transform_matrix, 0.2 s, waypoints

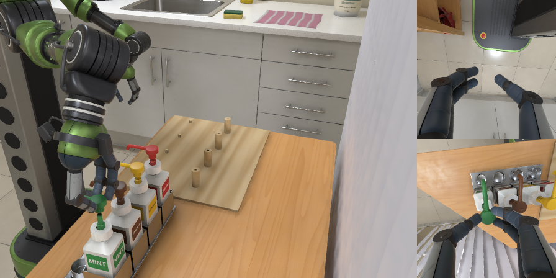R 519 -564 975, 0 7 -100, 2 100 7, 17, tips 0 -17 144, 12 17 146, -12 18 146. L 121 221 759, 0 0 -100, -100 1 0, 28, tips 0 23 146, 12 -22 147, -12 -22 147. Base. Camera 856 -996 1394, -27 82 -50, 95 32 1
right matrix: -1.000 0.016 -0.001 0.519 0.016 0.998 0.066 -0.564 0.002 0.066 -0.998 0.975; gripper: 0.017; thumb: 0.000 -0.017 0.144; index: 0.012 0.017 0.146; middle: -0.012 0.018 0.146
left matrix: -0.007 -1.000 -0.003 0.121 -1.000 0.007 0.000 0.221 0.000 0.003 -1.000 0.759; gripper: 0.028; thumb: 0.000 0.023 0.146; index: 0.012 -0.022 0.147; middle: -0.012 -0.022 0.147
base: 0.000 0.000 0.000

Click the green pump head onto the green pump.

right matrix: -1.000 0.020 0.006 0.519 0.020 0.997 0.078 -0.566 -0.005 0.078 -0.997 0.962; gripper: 0.002; thumb: 0.000 0.000 0.137; index: 0.012 0.002 0.141; middle: -0.012 0.001 0.140
left index: 0.012 -0.023 0.146
